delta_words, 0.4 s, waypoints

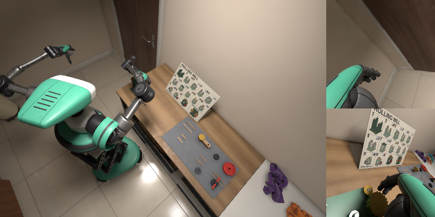R -83 1017 764, 2 100 0, 98 -2 -18, 64, tips 15 7 124, 24 86 126, 6 86 126, -10 42 60, -22 40 56. L -649 929 921, -1 98 21, -1 21 -98, 96, tips 15 12 123, 21 -106 124, 4 -106 125, -13 -107 122, -28 -104 102. Base. Camera 1187, 7 88 46, 100 -7 0

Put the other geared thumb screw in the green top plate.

R up 8 open 1t500499500i500501500m500501500r500499505l500500503 L right 0 B500500500
